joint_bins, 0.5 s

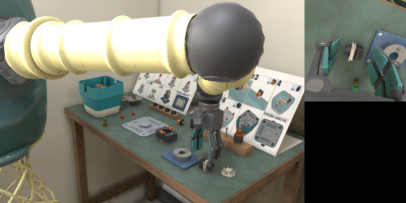R joints 126 74 33 124 86 67 -135, 556 -423 875, -1 0 -100, -1 100 0, 64. Torso joints 681. Camera -146 -1010 1383, 59 73 -35, 78 -63 0

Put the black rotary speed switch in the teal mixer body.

111 121 128 122 120 113 126 114 127
